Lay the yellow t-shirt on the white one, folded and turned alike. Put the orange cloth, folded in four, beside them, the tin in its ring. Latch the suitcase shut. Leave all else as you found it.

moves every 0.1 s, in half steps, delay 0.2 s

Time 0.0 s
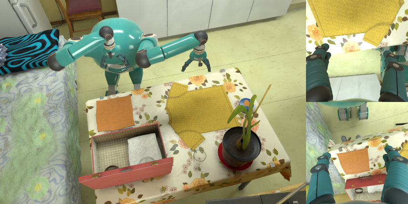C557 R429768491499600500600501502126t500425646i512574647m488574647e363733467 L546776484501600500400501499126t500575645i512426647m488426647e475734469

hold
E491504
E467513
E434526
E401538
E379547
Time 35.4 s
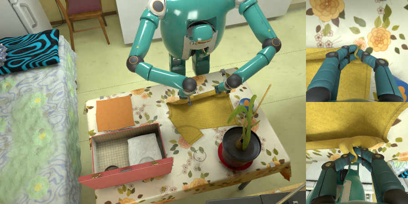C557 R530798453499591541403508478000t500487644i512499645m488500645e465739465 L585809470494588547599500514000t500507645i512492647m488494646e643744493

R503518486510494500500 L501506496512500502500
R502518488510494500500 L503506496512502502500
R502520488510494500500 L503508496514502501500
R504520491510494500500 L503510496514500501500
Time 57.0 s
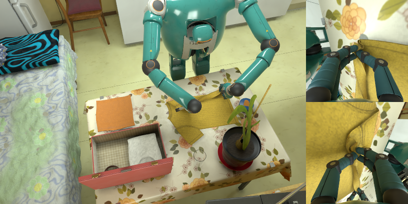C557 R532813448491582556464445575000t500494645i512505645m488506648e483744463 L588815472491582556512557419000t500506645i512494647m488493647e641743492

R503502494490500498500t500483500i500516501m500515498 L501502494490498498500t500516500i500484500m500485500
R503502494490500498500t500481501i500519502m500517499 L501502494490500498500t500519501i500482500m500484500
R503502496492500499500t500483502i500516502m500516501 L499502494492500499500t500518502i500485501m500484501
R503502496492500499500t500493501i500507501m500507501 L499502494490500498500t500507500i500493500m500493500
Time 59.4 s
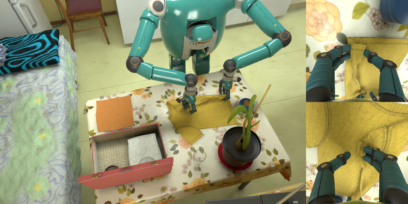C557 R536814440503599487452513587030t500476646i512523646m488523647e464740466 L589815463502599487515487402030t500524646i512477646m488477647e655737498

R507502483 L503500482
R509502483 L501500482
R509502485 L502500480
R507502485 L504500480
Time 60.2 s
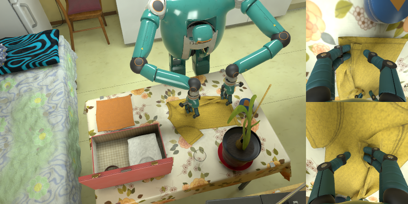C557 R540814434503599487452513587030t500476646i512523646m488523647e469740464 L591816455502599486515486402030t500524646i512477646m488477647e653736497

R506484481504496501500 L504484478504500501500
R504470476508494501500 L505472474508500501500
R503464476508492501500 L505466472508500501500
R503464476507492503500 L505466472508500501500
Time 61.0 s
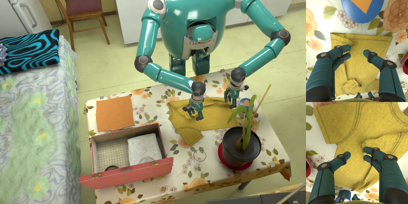C557 R542802424501600496444504583030t500476646i512523646m488523647e476733461 L593805444501600496515496401030t500524646i512477646m488477647e649730492

R501478486504496501500 L503480484
hold
R500500500 L500500500500500500500
hold
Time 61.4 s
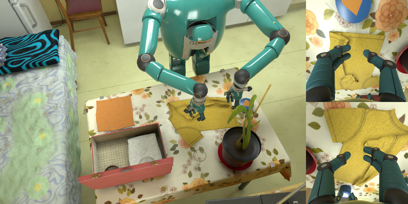C557 R542798421500600500441500581030t500476646i512523646m488523647e479731459 L593800440500600500515500401030t500524646i512477646m488477647e648728490

L502500500
hold
R498500502500502500500t500496500i500504500m500503500 Lt500503500i500497500m500497500
R493504507500512500500t500488500i500512500m500512500 L498504502t500504500i500496501m500496500
R485510513502524500500t500485500i500515500m500515500 L497510504502500500500i500496500
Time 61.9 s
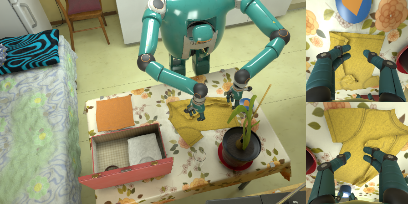C557 R542798421500600500443500582033t500474646i512525646m488524647e478730459 L593800440500600500515500401032t500525646i512476646m488476647e648728491

R483512517502530500500 L495512505
R482512519500530500500m500507500 L495510505i500499500
R482512519500530500500 L497510506
R480512519502532500500 L497510506502502500500
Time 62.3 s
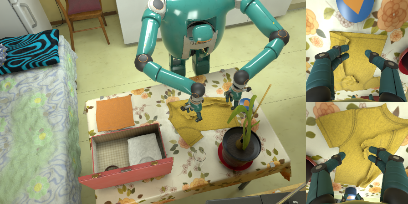C557 R538800425500600501460500592059t500461646i512537646m488537647e474732461 L593802441500600501515501401038t500528646i512473646m488473647e647729490

R482512519502532500500 L495510505
R483510517502530500500 L495512503502500500500
R482512519502530500500 L497512504502500500500
R480512519502530500500 L497510506
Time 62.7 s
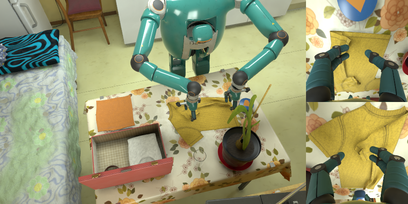C557 R534802429500600502483498598060t500461646i512538646m488538647e469734462 L592805442500600502515502401038t500528646i512473647m488473647e647730490

R481512517500530500500 L495510505502500500500
R483512517500532500500 L495510505
R482510519502532498500 L495510505
R482512519502530498500 L495510505502502500500
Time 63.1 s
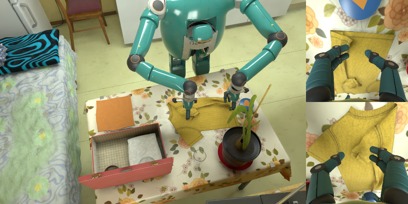C557 R530805433500600502507498600060t500461646i512538646m488538647e464736465 L591807443499600503514504401038t500528646i512473647m488473647e646732490

R482512519502530500500 L495510505
R482512519502530500500 L497510504
R483510517500530500500 L497510504
R481512517500530500500 L495512505502500500500
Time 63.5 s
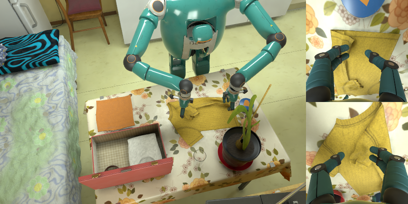C557 R526808437501600503530497595060t500461646i512538646m488538647e459738467 L590809445499600504514504401038t500528646i512473647m488473647e645733490

R480512519502530500500 L495512505
R482512519502530500500 L497512506502500500500
R490512510500520500500 L499510504
R495514503 L500512500
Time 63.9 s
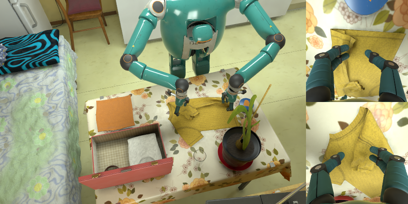C557 R522810441502600503551496586060t500461646i512538646m488538647e454740470 L589812446499600506514506401038t500528646i512473647m488473647e644735490

R500514500 L500512498e496498497
R502514500 L500512500
R500514500 L500510500
R500514500 L500514500
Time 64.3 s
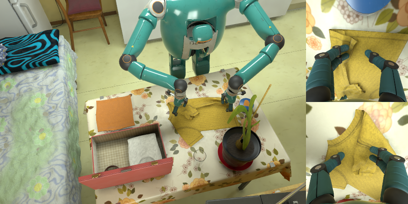C557 R522813442502600503554496584060t500461646i512538646m488538647e454741471 L589814446499600506514506401038t500528646i512473647m488473647e644735490

R500514500 L500512500
R500514500 L500512500
L500508500
R500502500
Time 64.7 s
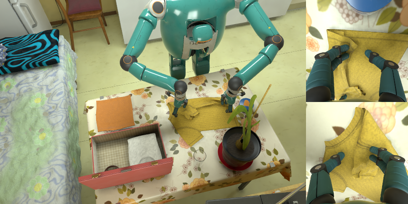C557 R522816442502600503554496584060t500461646i512538646m488538647e455743471 L589817446499600506514506401038t500528646i512473647m488473647e643737490

hold
hold
R500502500 L500502500
R500504500 L500504500
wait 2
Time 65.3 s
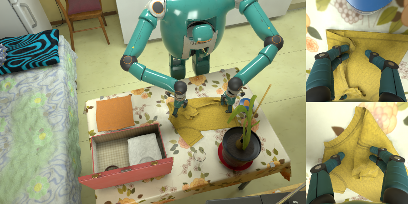C557 R522817442502600503554496584061t500461646i512538646m488538647e455743471 L589817446499600506514506401038t500528646i512473647m488473647e643737490

R500502502500496500500t500497500i500503501m500503500 L500502502t500502500i500498500m500498500
R499502506500492500500t500487500i500513501m500512500 L499502506498500500500t500512500i500488500m500488500
R499502508500490500500t500484500i500517500m500516500 L499502508t500520499i500480499m500480500
R499502508500490502500t500484499i500516499m500516499 L499502508498500500500t500517499i500479499m500478499
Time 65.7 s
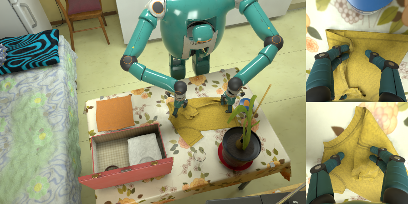C557 R522817442502600503551496586067t500457646i512541647m488541647e454743471 L589818446499600505513505401043t500531646i512471647m488471646e643737491

R499502506500490502500t500488499i500512499m500512499 L499502508i500483499m500482499
R501500504500490500500i500507499 L500502508498498500500t500506500i500489499m500487499
R501500506498492500500t500496499i500503499m500504499 L501502506i500496500
R499500506498492500500t500508500i500498500m500497500 L499502506498500500500t500497501i500503501m500502501
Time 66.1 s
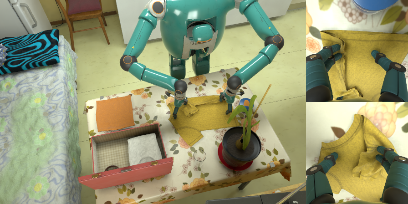C557 R522817444502600503545496589098t500442645i512557646m488557646e454743471 L588818448499600504514504401077t500545645i512450646m488452646e645737491

R499500506500494500500t500517501i500491501m500490501 L499500508t500489500i500511501m500512501
R499500506500494502500t500525499i500484501m500483501 L499500508t500480498i500518500m500519500
Rt500530497i500478500m500478500 L499502504t500478496i500520499m500521499
R500502500t500521497i500483500 Lt500485497
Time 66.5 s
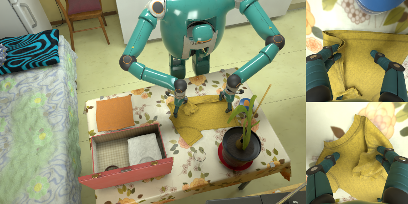C557 R521817445501600502540497591077t500456645i512551647m488550647e454743472 L588818450499600504514504401061t500536645i512458646m488458646e646737492

Rt500509499i500491500m500491500 Lt500492499i500510499m500512499
Rt500509499i500487498m500487498 Lt500518503i500490501m500490502
R498502500500500500500t500505500i500490499m500490499 Lt500523503i500483501m500481502
Rt500502500i500493499m500493499 Li500480501m500478501
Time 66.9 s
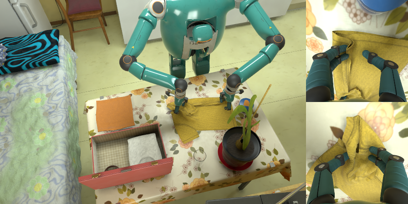C557 R522817445501600503540497592041t500476643i512535646m488534646e454743472 L588818450499600504514504401036t500524644i512470646m488472645e646737492

Rt500500501i500497500m500497500 Li500485500m500482500
R500500498m500498501 Lm500488499
Rt500499502i500499501m500499501
Li500499500m500497500
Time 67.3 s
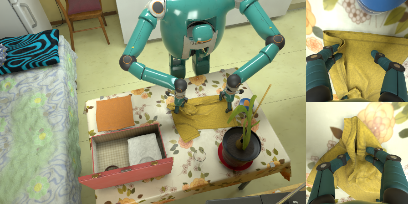C557 R521817445501600503540497592032t500479644i512528646m488528646e454743472 L588818450499600504514504401077t500544645i512450647m488450646e646737492

Li500502500m500500501
Li500504500m500502501
Li500505500m500503501
Li500506500m500504500
Li500506500m500505500
Li500505500m500505500
Li500504500m500505500
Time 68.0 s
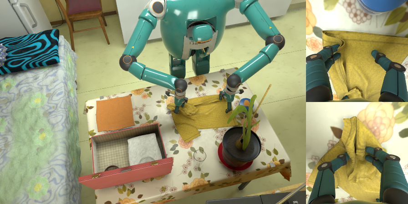C557 R521817445501600503540497592033t500478645i512528646m488528646e454743472 L588818450499600504514504401074t500544645i512454646m488452646e646737492

Li500503500m500505500
Rt500499500 Li500503500
Lm500504501
hold
Lm500503501
Rt500497501i500502501m500502501
Rt500485502i500512501m500512501 Lm500503500
R500500500t500474501i500521501m500521501 Li500500501
Rt500474500i500521500m500522500
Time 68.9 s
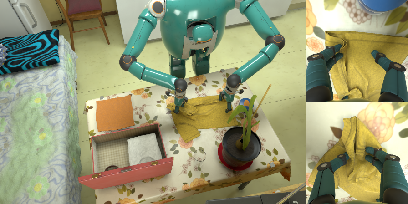C557 R521817445501600503540497592036t500476645i512529647m488528647e454743472 L588818450499600504514504401070t500544645i512458646m488457647e646737492

Rt500478498i500518499m500519499
Rt500488498i500513498m500514498 Li500499500
Rt500497499i500509498m500510498
hold
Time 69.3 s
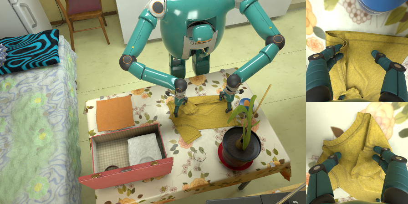C557 R521817445501600503540497592087t500447646i512552647m488551647e454743472 L588818450499600504514504401069t500544645i512458647m488458647e646737492

Ri500499500m500499500
Ri500495501m500495501 Li500499500m500501500
Rt500501500
Rt500505501
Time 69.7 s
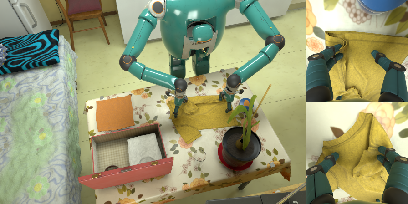C557 R521817445501600503540497592092t500446645i512556646m488556646e454743472 L588818450499600504514504401070t500544645i512458647m488458647e646737492

Rt500510501i500495501m500494501
Rt500514500i500491501m500490501 Li500499499
Rt500513499i500490500m500490500
Rt500508499i500493500m500493500
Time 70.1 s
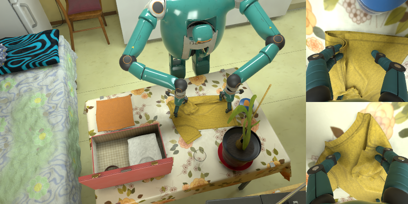C557 R521817445501600503540497592078t500455646i512550647m488550647e454743472 L588818450499600504514504401070t500544645i512457647m488457646e646737492

Rt500502500 Li500499500
Rt500504500i500494500m500493500
Rt500503500m500495500 Lm500501501
Rt500502500
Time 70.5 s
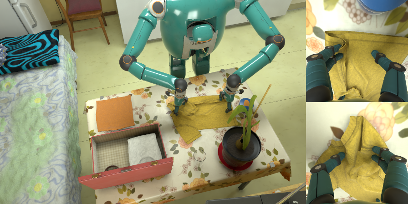C557 R521817445501600503540497592064t500462645i512543647m488543647e454743472 L588818450499600504514504401070t500544645i512457646m488457646e646737492

Rt500502500i500497500m500497500 Li500499501
hold
Rt500501500 Li500500501m500501500
Rm500498500 Li500501500
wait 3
R500488500t500503500i500497500m500496500 L500494500t500495500i500505500m500505500
R500478500t500512497i500489498m500489498 L500484500t500488500i500512500m500512500
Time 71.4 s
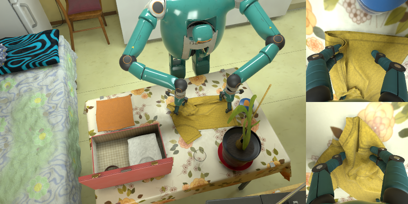C557 R521817445501600503540497592056t500465645i512539647m488539647e454743472 L588818450499600504514504401070t500544645i512457647m488457647e646737492

R500474498t500524493i500480496m500480496 L500478498t500488500i500512500m500512500
R500474500t500531488i500474493m500474493 L500476500t500488500i500512500m500512500
R500474500t500525490i500478494m500478494 L500476500t500492500i500508500
R501474496500498500500t500489506i500502503m500503503 L502476498t500488497i500509498m500510498
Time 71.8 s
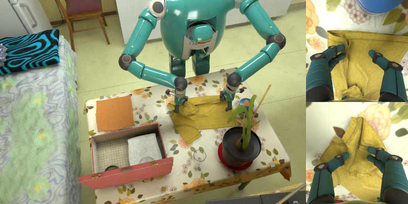C557 R521812445501600502540497592026t500482641i512525645m488525644e453740471 L588814450499600503514504401049t500534646i512467647m488468647e647735492

R501472482500488500500 L508476491498500500500t500497500i500503500m500503500
R504472468500480500500m500511505 L515474485t500494499i500506499m500505499
R504476466500478500500 L517476485t500485496i500513497m500512497
R501490482 L510486492t500498500i500502500m500502500
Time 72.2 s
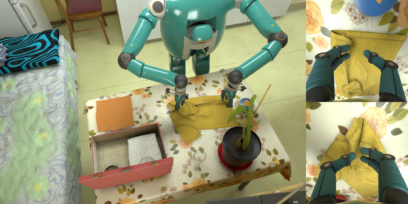C557 R521806442501600502534498594022t500481644i512520646m488520646e454736469 L589808449499600502514502401032t500525645i512475646m488476646e648732492

R499498494 Lt500504502i500498501m500498501
Re500492498
hold
hold
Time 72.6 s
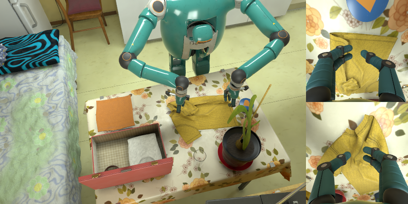C557 R522804439501600502527497596029t500476645i512522646m488522646e455735468 L591806447499600503514503401025t500521645i512479646m488479646e649731492

hold
R504502489500492500500t500501500i500499500m500499500 L502500490t500497499i500501500m500501500
R511504476500484500500t500506499i500496499m500496499 L505502483t500494498i500504499m500504499
R515506466500480500500t500502500i500498500m500498500 L506504477498502500500t500498499i500501500m500501500
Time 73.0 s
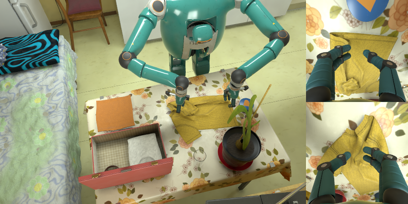C557 R522804438501600502525498597029t500476645i512522646m488522646e455734468 L591806446499600502514503401029t500523646i512478646m488477646e648731492

R517508463498476500500t500506498i500495499m500495499 L507506475t500495499i500504499m500503499
R518508459498474500500t500498501i500501501m500501501 L508508471t500502501i500499501m500499501
R521510455498472500500 L508508469
R522510451498470500500 L510508467498502500500m500499501
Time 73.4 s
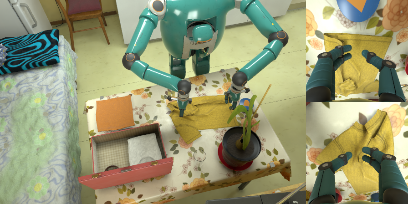C557 R525805431501600502510498600021t500481644i512519646m488519646e462735465 L593807441500600502513502401022t500519644i512480646m488480646e646731490

R522510451498468502500i500501500m500501500 L511508465
R522510451498468502500 L509508465
R522512451500468500500 L509508465498502500500
R521510453498470500500 L508508467
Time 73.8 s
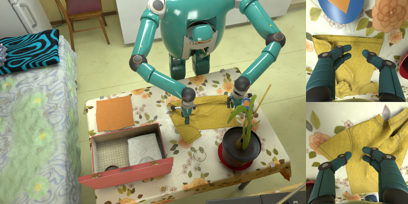C557 R530807420500600501486499599025t500478646i512521647m488521647e472735462 L595809434500600501512501401026t500522645i512479647m488479647e642732488

R521510455498472500500 L510508467
R520508457498472500500 L508508471498502500500
R518508461498474500500 L507506473
R515508466498478500500 L506504477
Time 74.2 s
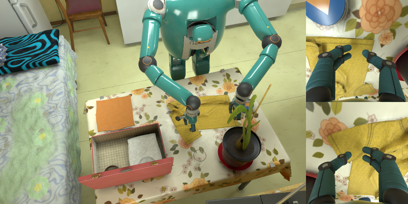C557 R535810409500600501464499593026t500478646i512521647m488521647e485736460 L597811427500600501511501401026t500522645i512479647m488479647e637733487

R511506474498484500500 L506504481
R507504487498490500500
R503500496
R500500500500500502500 L500500500
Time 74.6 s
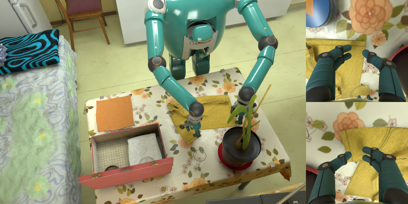C557 R538811402500600500451500587026t500478646i512521647m488521647e493736460 L598812422500600500511500401026t500522645i512479647m488479647e633734485

hold
hold
R499510496 L500510500
R499518494500498500500 L498518500
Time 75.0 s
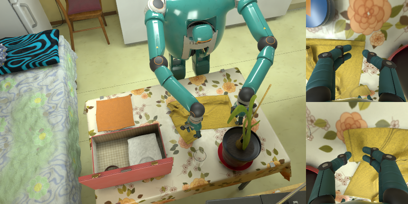C557 R538811402500600500450500587026t500478646i512521647m488521647e494735460 L598812422500600500510500401026t500522645i512479647m488479647e633734485

R499522494 L496522497
R500518492500498500500 L496518497
R501514496 L498514500
R500508498 L500510500
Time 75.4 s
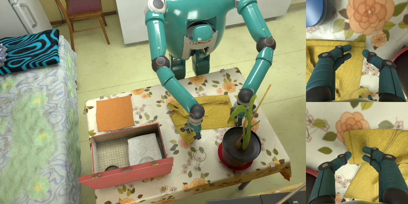C557 R538815401500600500449500586026t500478646i512521647m488521647e498737461 L597815421500600500510500401026t500522645i512479647m488479647e631736485

R500506500 L500506500
R500506500 L500506500
R498506500 L500506500
R498506500 L500506500
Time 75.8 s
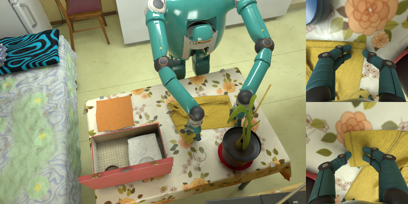C557 R538816400500600500449500586026t500478646i512521647m488521647e500738461 L597817421500600500511500401026t500522645i512479647m488479647e630737485

hold
R500504500 L500502500
hold
hold
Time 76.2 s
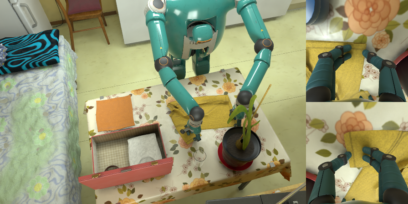C557 R538817400500600500449500586025t500478646i512521647m488521647e500738461 L597818422500600500510500401025t500522645i512479647m488479647e630737486

Rt500499500 L500504500
L500506498
Li500499500
hold
R500504500
Ri500501500m500501500
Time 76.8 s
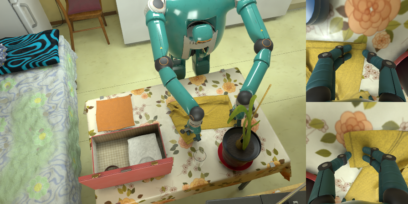C557 R538817400500600500449500586025t500478645i512521646m488521646e500738461 L597818422500600500510500401025t500522645i512479646m488479646e629738485

Rt500503500i500496500m500496500 Lt500496500i500503500m500504500
R498504502t500504500 L500504500i500504500
R497504504t500504500i500496500m500496500 L499504504t500495500m500504500
R497504504t500504500i500496500m500496500 Lt500495500i500503500m500504500
R497504504t500504500i500496500m500496500 L501504504t500495500i500503501m500504501
R497504506t500504500i500496500m500496500 L501504504t500495500i500503501
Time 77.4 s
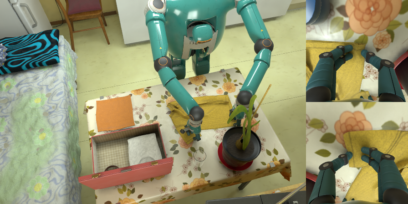C557 R537817401500600500449500586018t500482645i512517646m488517646e499738461 L597818422500600500510500401017t500517645i512483646m488484646e630738486

R497504506t500504500i500496500m500496500 L499504504t500495500i500503501m500504501
R495504505t500504500i500496500m500496500 L499504504t500495500i500504500m500504500
Rt500504500i500496500m500496500 L501504504t500495500i500504500m500505500
R497504504t500504500i500496500m500496500 L501504504t500495500i500504500m500504500
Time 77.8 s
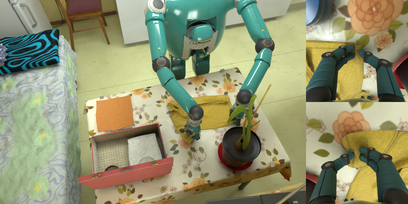C557 R537817402500600500449500586007t500487645i512512646m488512646e496739461 L597818423500600500510500401005t500511645i512488646m488489646e632738486

R497504506i500496500m500496500 L501504504t500495500i500504501m500504501
Rt500504500i500496500m500496500 Lt500495500m500504501
Ri500496500m500496500 Lt500494499i500504500m500505500
Rt500504500i500496500m500496500 Lt500498499i500506500m500506500
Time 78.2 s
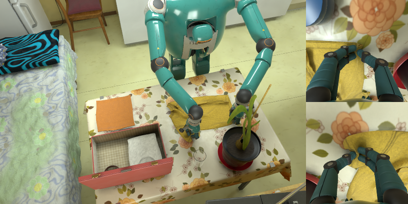C557 R536817402500600500449500586001t500490645i512508646m488508646e495739461 L597818424500600500510500401000t500508646i512491647m488492647e633738486

Rt500505500i500495500m500495500 Lm500502499
Rt500500499i500495500m500495500 Li500507499
Rt500500499i500494499m500494499 Lt500490496i500505497m500506497
Rt500513494i500490495m500491495 Lt500479489i500513493m500515493
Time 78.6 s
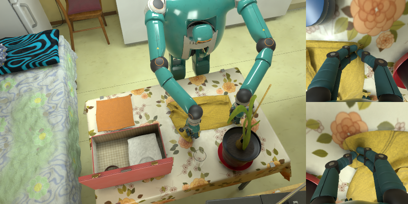C557 R536817403500600500449500586000t500491646i512506647m488506647e495738461 L597818424500600500510500401000t500509647i512494648m488494647e633738486

R500502500t500524488i500483491m500484491 L500504500t500470481i500521488m500523488
R500498500t500532480i500477486m500478486 L500498500t500468479i500524487m500525487
R500492500m500478487 L500494500i500523487m500524487
R498488500 L500490500
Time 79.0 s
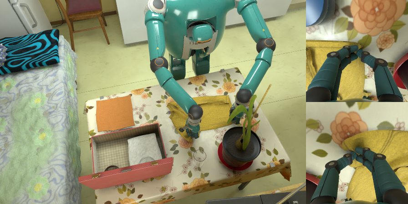C557 R536817403500600500449500586000t500493645i512503647m488503646e494738461 L597818424500600500510500401000t500507646i512495646m488496646e633738486

R500486498498500500500 L500490500498502500500
R501486494494500499500 L500492500496502499500
R501486492492500499500 L502492498494500499500
R500484490492500499500 L502492498494500499500e512488500
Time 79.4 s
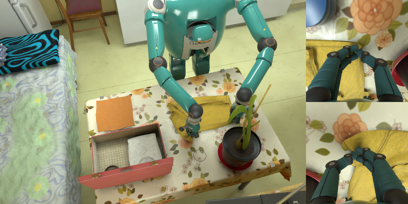C557 R536814402500600498449502586000t500493645i512503647m488503646e492737460 L597816424500600498510498400000t500507646i512495646m488497646e635736487

R502484490490500498500t500529482 L500494498494500499500
R502484490491500496500 L500494500494500499500
R500484490493500497500 L502494500494500499500
R500484490492500499500 L500494498494500499500
